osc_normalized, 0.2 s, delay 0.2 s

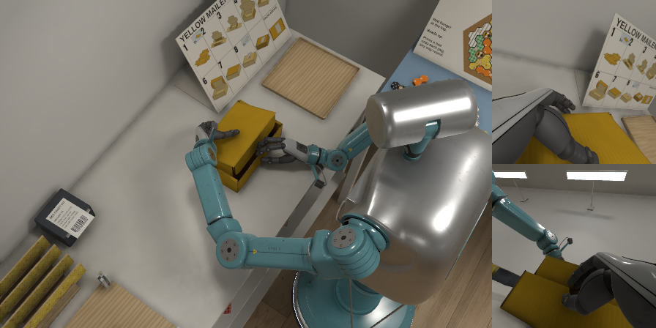R 454 5 871, 72 58 -38, 46 1 89, 20, tips 16 32 123, 21 65 125, 4 69 125. L 597 8 896, -23 -85 -47, -90 0 43, 84, tips 17 4 124, 21 -97 125, 3 -95 125. Base. Camera 42 718 2365, 26 -39 -88, -82 -57 1

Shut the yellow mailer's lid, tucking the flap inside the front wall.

[0.000, 0.000, 0.000, 0.000, 0.000, 0.000, 0.46, 0.000, 0.000, 0.000, 0.000, 0.000, 0.000, -0.005, -0.006, 0.003, 0.002, 0.000, -0.003, 0.000, 0.000, 0.000, -0.79, -0.007, -0.001, 0.002, 0.000, 0.000, 0.000, 0.000, 0.000, 0.000, 0.000, 0.000, 0.000]
